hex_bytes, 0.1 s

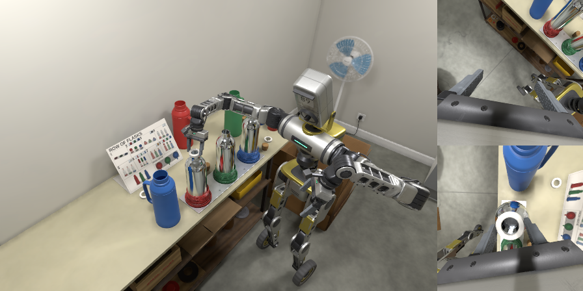R -120 962 1103, -11 97 -24, -90 1 44, 58. L 308 826 675, -41 91 9, 20 0 98, 110. Base. Camera 2106, 0 64 77, 100 0 0

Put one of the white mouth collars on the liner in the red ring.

8057FD811800800800901800800800800800800000800800800
